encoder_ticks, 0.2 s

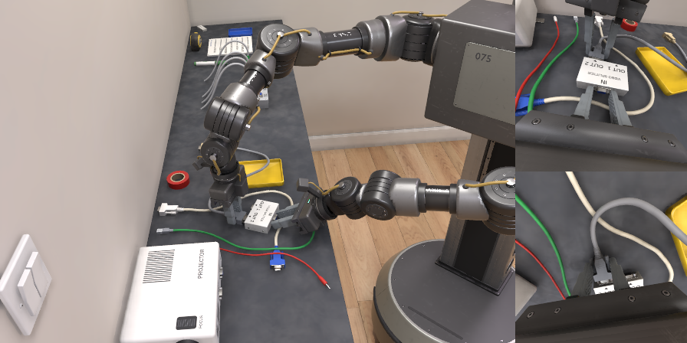R joints 99 34 -121 59 -71 23 5, 622 -411 20, -3 6 -100, -93 -37 1, 30. L joints 71 -16 -95 59 -22 -13 -100, 561 -315 16, 31 -78 -55, -93 -36 -1, 29. Torso joints 644. Camera 1184 261 824, -55 -57 -61, -68 73 -7
3170,2436,676,2724,1241,2306,2106,30,2861,1869,964,2716,1801,1903,906,29,644

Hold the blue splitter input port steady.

3169,2438,686,2741,1238,2312,2114,0,2860,1852,962,2680,1808,1926,896,0,644
